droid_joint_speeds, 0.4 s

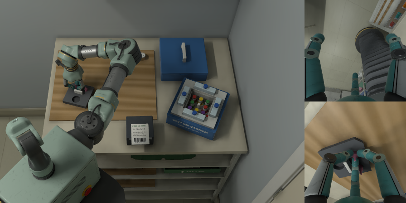R joints 97 78 -116 107 -119 84 -56, 393 -465 873, 0 0 -100, -48 -88 0, 10, tips 0 -14 147, 12 6 147, -11 6 147. L joints 106 22 -89 104 -112 114 -46, 449 56 1085, 0 0 -100, 0 -100 0, 142, tips 0 82 147, 71 -41 147, -71 -41 147. Torso joints 380. Base. Camera -466 174 2362, 29 -45 -84, -80 -59 4

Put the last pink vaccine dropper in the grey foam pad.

[0.13, 0.04, 0.04, 0.05, -0.02, 0.20, -0.09, 0.86, 0.000, -0.018, 0.002, 0.013, 0.009, 0.001, -0.016, 0.011, 0.002, 0.00, 0.00, 0.00, 0.00, 0.00, 0.00, 0.00, 0.00, 0.000, 0.000, 0.000, 0.000, 0.000, 0.000, 0.000, 0.000, 0.000, 0.000, 0.000, 0.000, 0.000]
